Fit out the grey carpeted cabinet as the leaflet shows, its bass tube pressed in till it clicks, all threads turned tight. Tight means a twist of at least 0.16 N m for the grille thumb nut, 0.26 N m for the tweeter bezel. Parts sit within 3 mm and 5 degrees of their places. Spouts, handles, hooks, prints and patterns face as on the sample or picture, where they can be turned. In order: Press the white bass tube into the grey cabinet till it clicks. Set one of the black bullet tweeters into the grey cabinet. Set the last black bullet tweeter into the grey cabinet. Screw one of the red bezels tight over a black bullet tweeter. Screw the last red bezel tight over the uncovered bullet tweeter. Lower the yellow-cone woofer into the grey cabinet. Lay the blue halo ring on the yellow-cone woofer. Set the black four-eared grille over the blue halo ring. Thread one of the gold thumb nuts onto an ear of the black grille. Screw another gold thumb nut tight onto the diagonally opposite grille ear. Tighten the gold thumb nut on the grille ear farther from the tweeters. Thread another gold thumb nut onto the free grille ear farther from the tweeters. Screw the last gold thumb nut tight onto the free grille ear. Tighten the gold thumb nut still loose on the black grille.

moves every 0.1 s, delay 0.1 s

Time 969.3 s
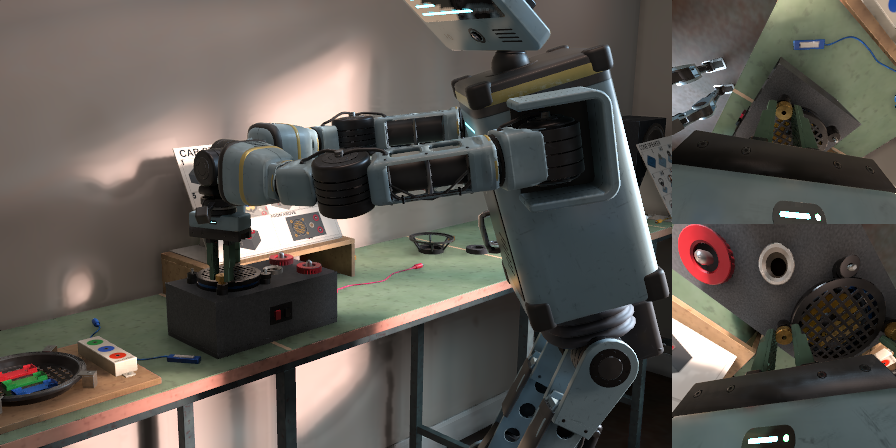C513 R446613654500600500507500400022e510553698 L445613617500600500414500551022e503557567

R500501501500517499500 L501500500500517500500
R500501501500517500500 L501500500500517500500
R500501501501520500500 L501500500500519500500
R500501501501531499500 L501500500499531500500
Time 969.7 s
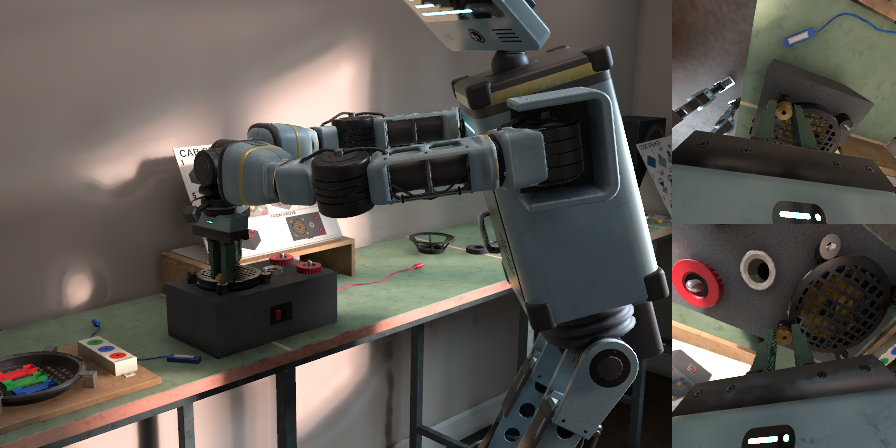C513 R446613654500600499481499402022e510553697 L445613617500600500430500571022e503557566

R500501501501544499500 L501500500499544499500
R500501502501551499500 L501500500500551499500
R500501502501552499500 L501500500500552499500
R500501502501552499500 L501500500499552500500
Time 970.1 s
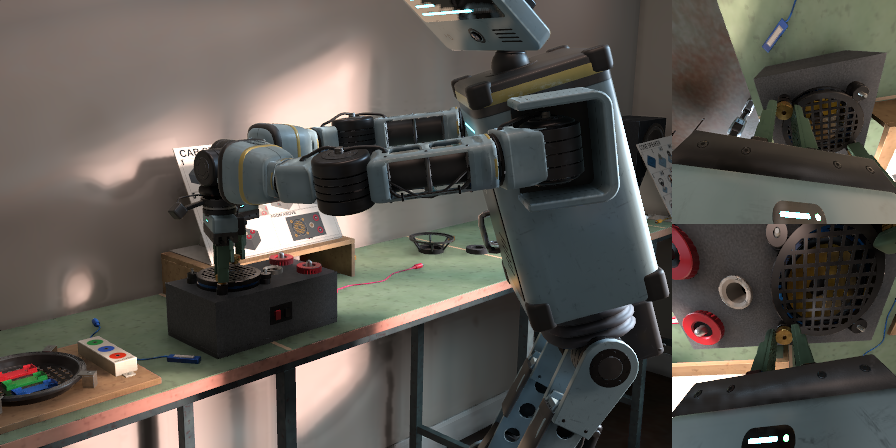C513 R446613654500600499426500433022e510554697 L445613617500600500487500599022e503556566

R500501502501552499500 L501500500499552500500
R500501502501552499500 L501500500499552499500
R501501502501552499500 L500500500499552499500
R501501502501552498500 L500500500499552499500
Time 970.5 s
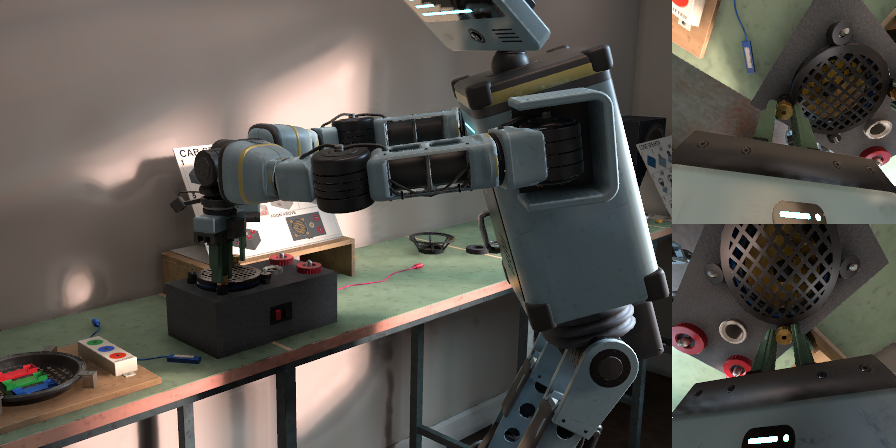C513 R446613654499600499400499503022e510554698 L445613617500600500559500581022e503555566

R501501502501548498500 L500500500499548500500
R501501502501531498500 L500500499500530500500
L500500499500512500500
hold
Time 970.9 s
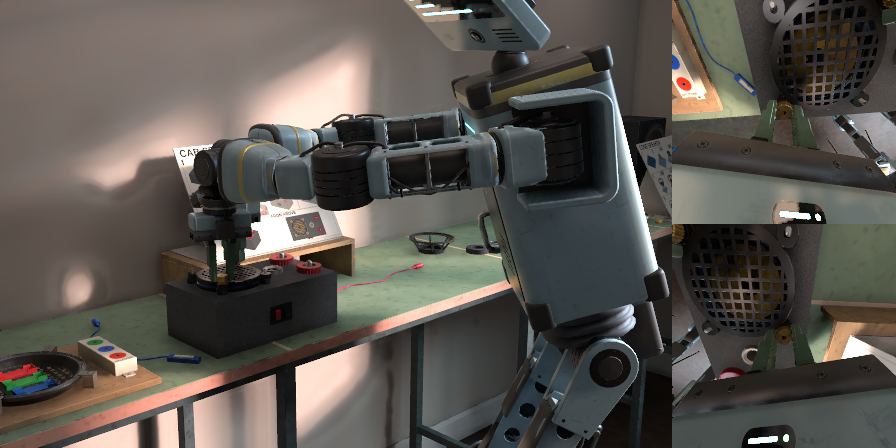C513 R446613654499600499417500556022e510554698 L445613617500600500593500537022e503555566

hold
R500500500500500500500
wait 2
L500500500
R500500500500499500510 L500500500500499500510
R501500501500493499500 L500500500500493500500
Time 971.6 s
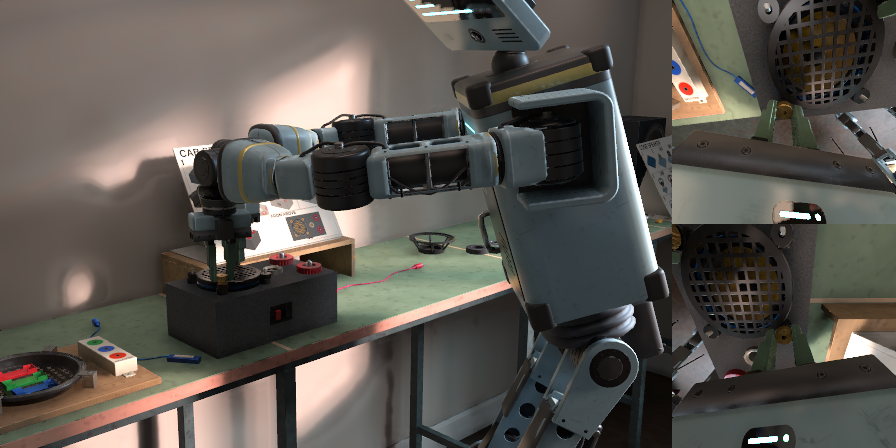C513 R446613654499600499417500556022e510554698 L445613617500600500593500536022e503555566

R501500502501484499500 L500500500500484500500
R501500501500470500500 L500500500500470500500
R500500500500457501500 L500500500500457500500
R500500500500450501500 L501501500500451500500
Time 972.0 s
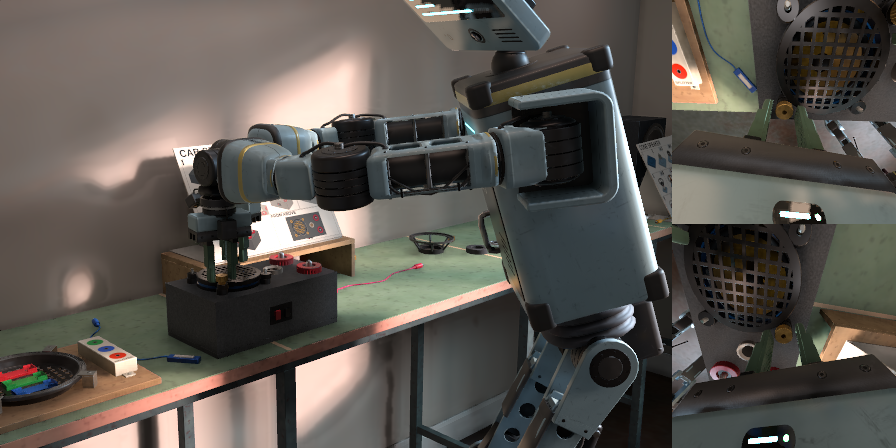C513 R446613654500600499404500527032e510554698 L445613617500600500576500565032e503555566

R500500499499448500500 L501501501500449501500
R500500500499449500500 L500500500500448501500
R500500500499449501500 L499500500500448500500
R500500500499448501500 L500500500500448500500
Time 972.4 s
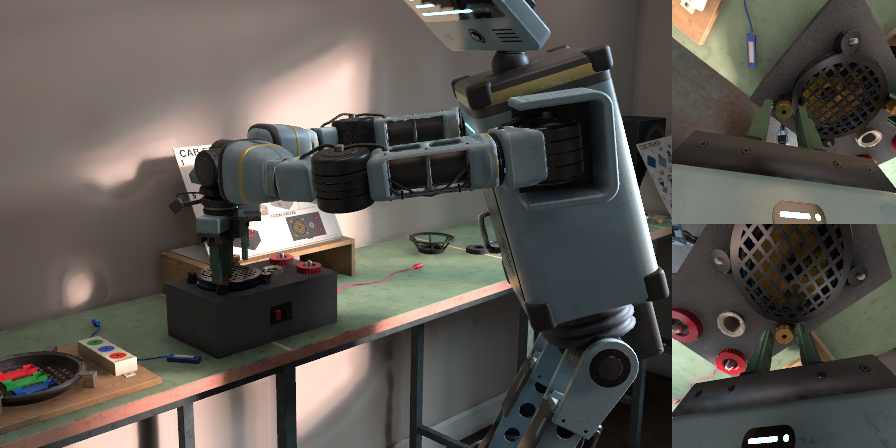C513 R446613654500600500412500453032e510554697 L445613617500600500511500599032e503556566

R500501500500448501500 L501500501500448500500
R500500500500448501500 L500500500500448500500
R500500500499448501500 L500500499500448500500
R500500500499448500500 L500500500500448501500
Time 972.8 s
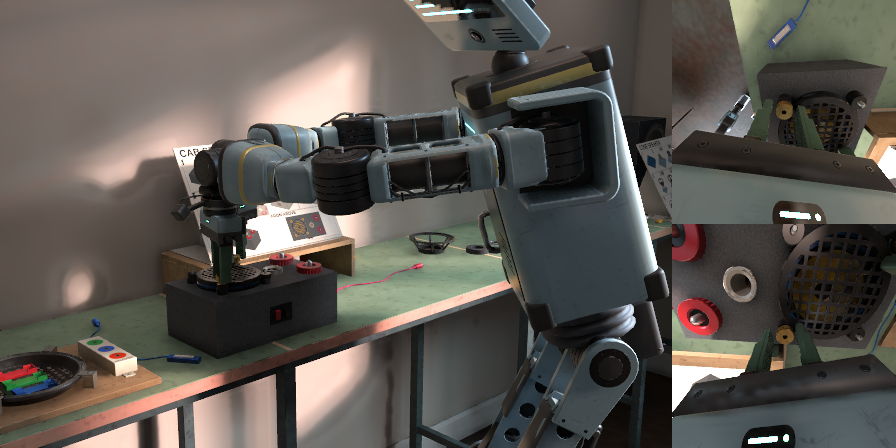C513 R446613654500600500469500405032e510553697 L445613617500600500439500579032e503557567

R500500500499448501500 L500500500500448501500
R500500499499448501500 L500500500500448500500
R500500501500448501500 L500500500500448500500
R500500500500448501500 L500501500500449500500
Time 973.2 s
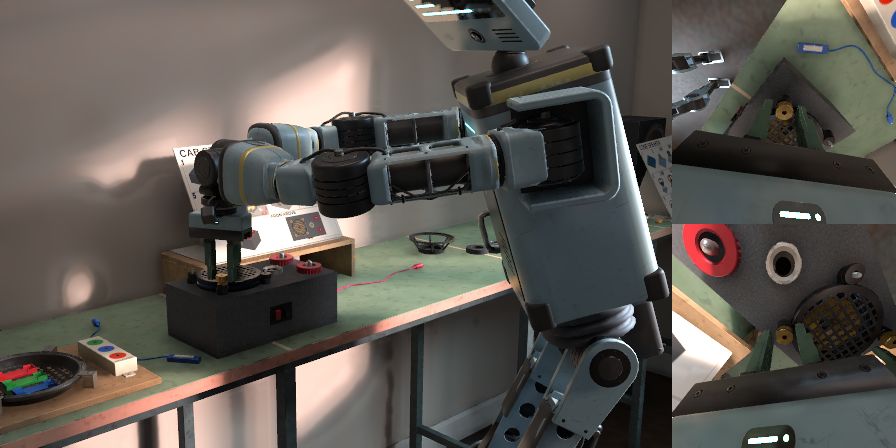C513 R446613654500600499544499410032e510553697 L445613617500600500401500514032e503558567

R500500500499450501500 L500501500500450500500
R500500500499466500500 L500500500500465500500
R500500500500485500500
hold
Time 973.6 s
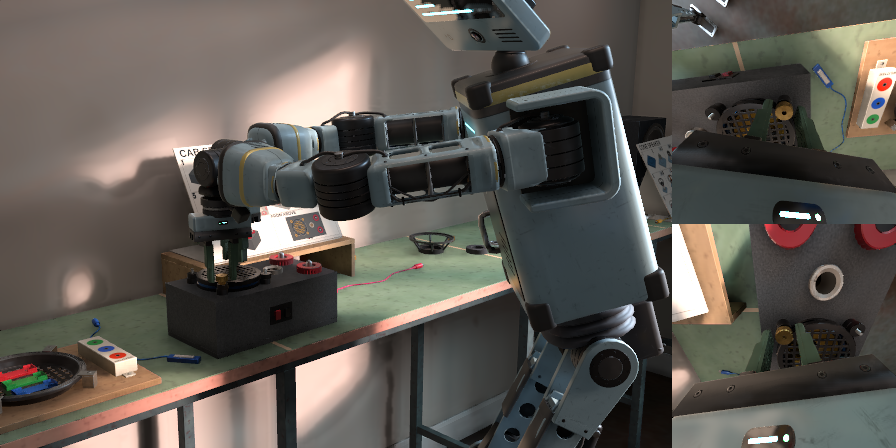C513 R446613654500600499586499450032e510553698 L445613617500600500410500457032e504558567

L500500499500500500500
hold
R500500500500501500468 L500500500500500500468
R500501500500507500500 L500500500500507500500
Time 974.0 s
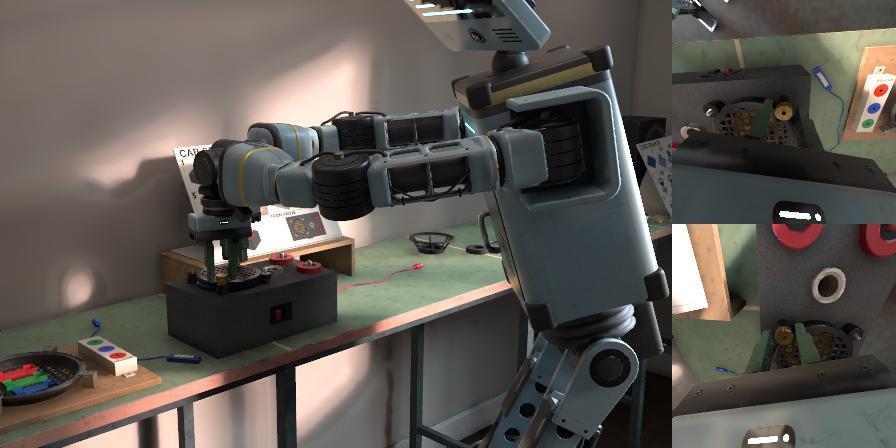C513 R446613654500600500587500450032e510553697 L445613617500600500410500456031e504558567

R500501500500516500500 L500500500500516500500
R500501500500530499500 L500500500500530500500
R500501500501543499500 L500500500500543500500
R500501500501549499500 L500500500500549500500
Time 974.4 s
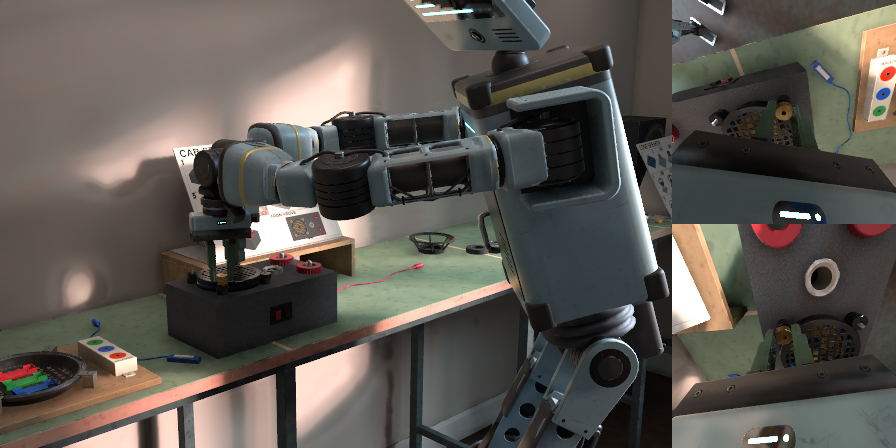C513 R446613654500600500566500425022e510553697 L445613617500600500401500487022e503558567

R500501501500551499500 L500500501500551500500
R500501501500552499500 L500500501500552500500
R500501501500552499500 L501500500500552499500
R500501501501552499500 L501500500500552499500
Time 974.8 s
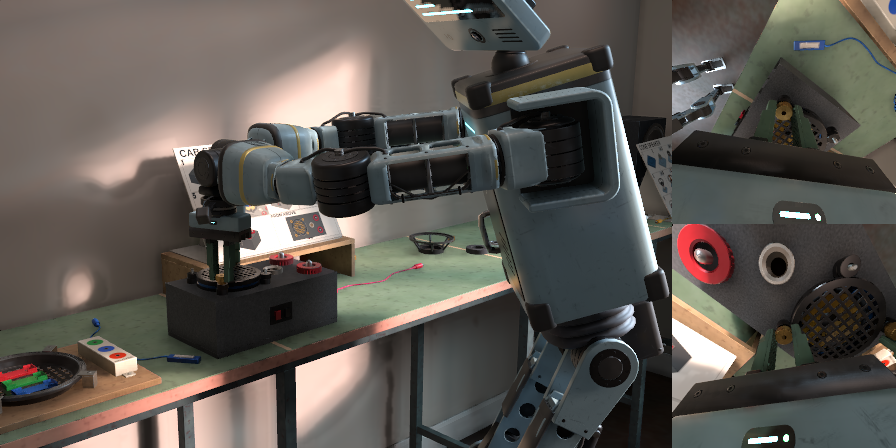C513 R446613654500600500497500400022e510553697 L445613617500600500419500559022e503557566

R500501501501551499500 L501500500499551499500
R500501501501541499500 L501500500499540500500
R500501501501527500500 L501500500500527500500
R500501501501519500500 L501500500500519499500
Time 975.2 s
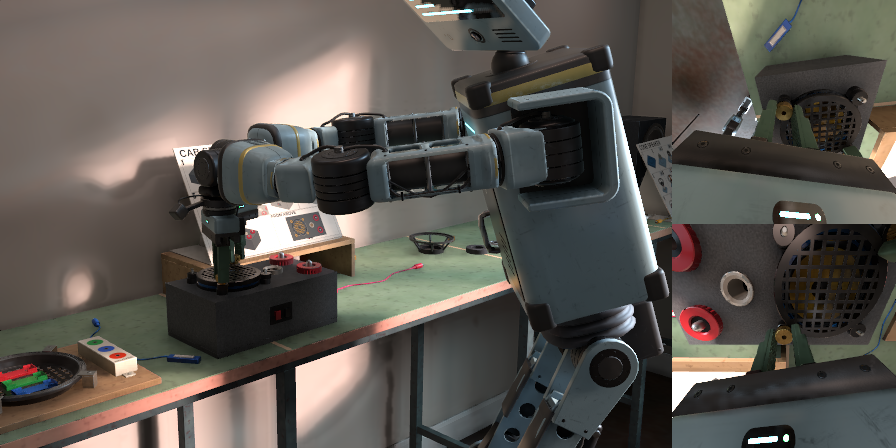C513 R446613654500600499437500422022e510554697 L445613617499600500471500596022e503556566

R500501502500517500500 L501500500500517499500
R500501502500517499500 L501500500499517499500
R500501502501518499500 L501500500499518500500
R500501502501529500500 L501500500500528500500
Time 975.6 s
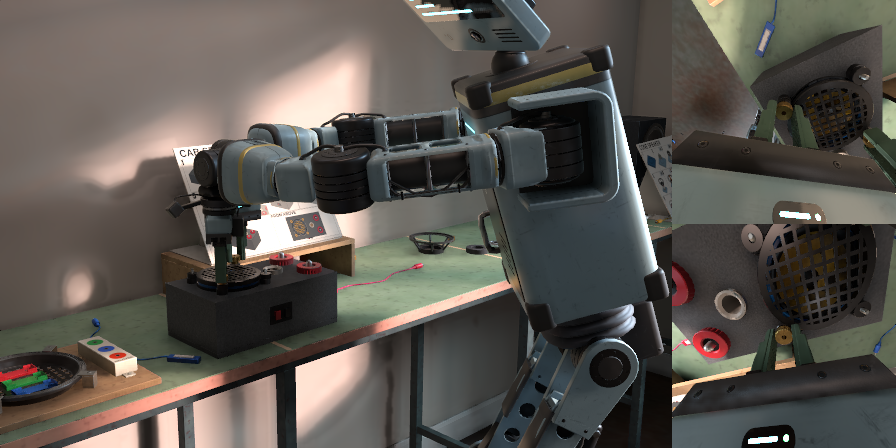C513 R446613654500600499419500441022e510554697 L445613617500600500497500600022e503556566

R500501502501542499500 L501500500500542499500
R500501502501550499500 L501500499499550499500
R500500500500492500500 L500500500500491500500
hold
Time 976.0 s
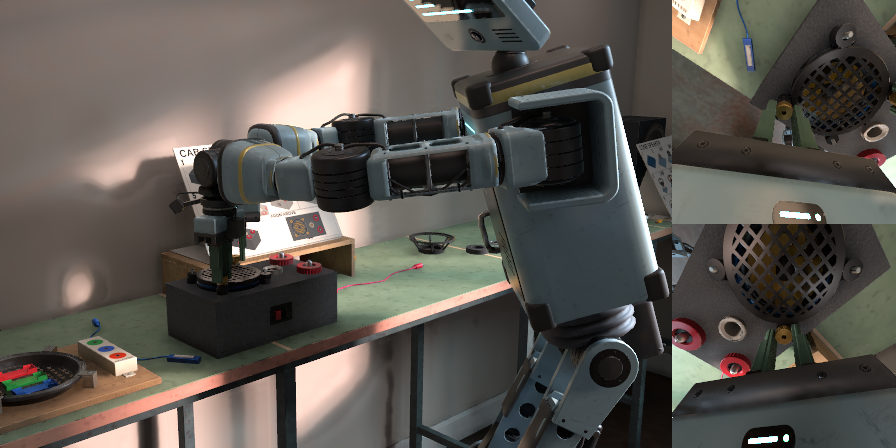C513 R446613654500600499400500491022e510554697 L445613617500600500548500587022e503555566

hold
hold
hold
R501501499 L500501501
R501502499500501500500 L500502501500502500500
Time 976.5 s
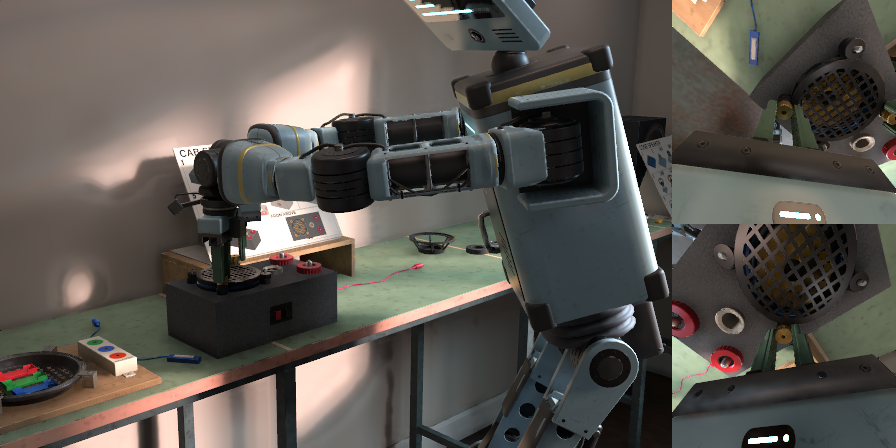C513 R446613654500600499407500464022e510554697 L445613617500600500522500598022e503556566

R500502499500507500500 L500502501500508500500
R500502499500513500500 L500502500500514500500
R500502499500511500500 L500502500500511500500
hold
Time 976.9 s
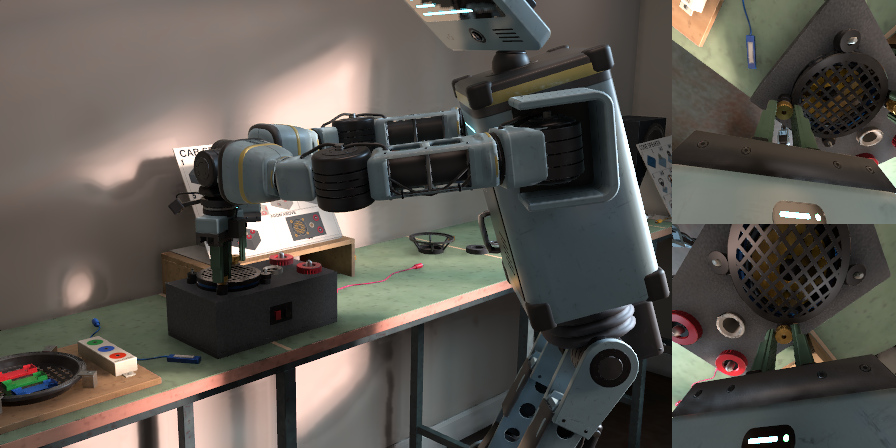C513 R446613654499600500403499475022e510554697 L445613617500600500535500594022e503555566

hold
R500502500500506499500 L500502501500508500500
R500502500500510499500 L500502501500514500500
R500502500500511500500 L500502500500517500500
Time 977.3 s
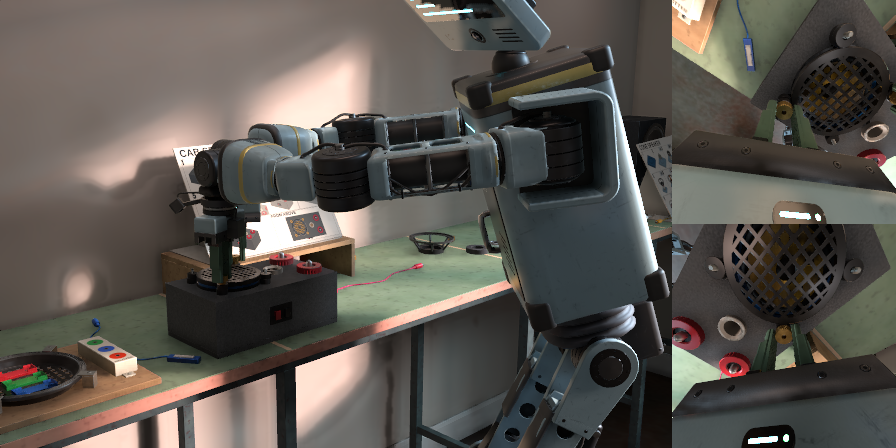C513 R446613654500600500402500482022e510554697 L445613617500600500544500590022e503555566

R500502500500511500500 L500502500500517500500
L500502500500511500500
R500502500500504499500
hold
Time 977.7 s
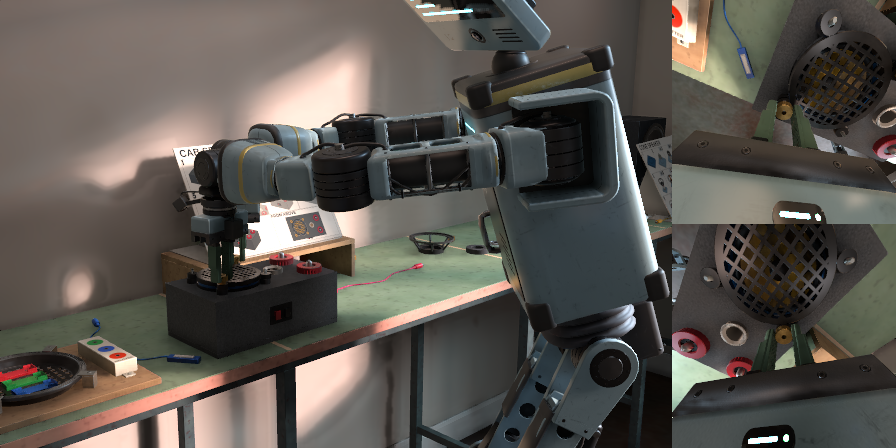C513 R446613654500600500400500491022e510554697 L445613617500600501556500583022e503555566

hold
L500502500500511500500
L500502500499519500500
L500502500499515500500
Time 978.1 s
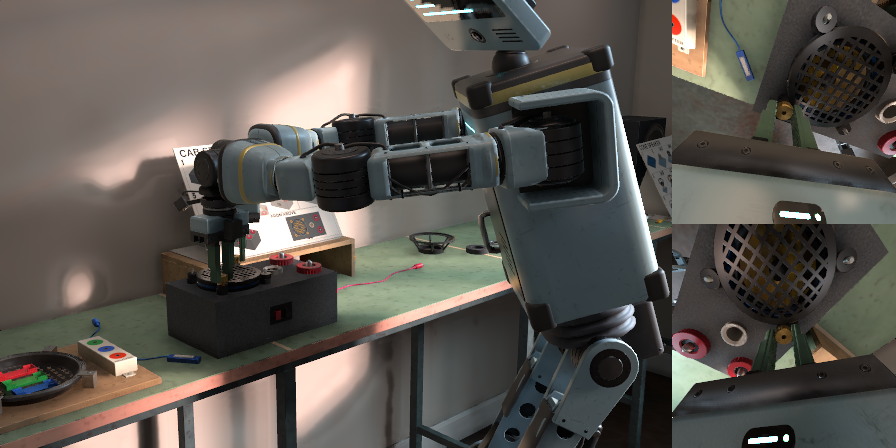C513 R446613654500600500400500491022e510554697 L445613617500600501566500575022e503555566

hold
L500502500500503500500
hold
hold
